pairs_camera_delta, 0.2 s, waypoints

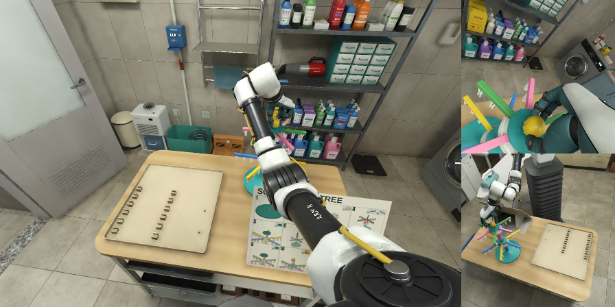R 169 -120 769, -1 74 67, 78 -41 46, 24, tips 15 27 124, 24 66 124, 6 66 125, -10 41 57, -22 41 51. Base. Head -30 42. Camera 790, 0 -74 -67

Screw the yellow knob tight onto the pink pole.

position x=+0 y=+0 z=+0 rotation rx=-0.6 ry=+15.3 rz=+13.2 grip=-15 thumb thumb_x=+2 thumb_y=+18 thumb_z=-5 index index_x=-1 index_y=-6 index_z=-2 middle middle_x=+0 middle_y=-8 middle_z=-3 ring ring_x=-1 ring_y=+0 ring_z=+0 little little_x=+0 little_y=+0 little_z=+0 | base forward=+0 left=+0 turn_left=+0.0
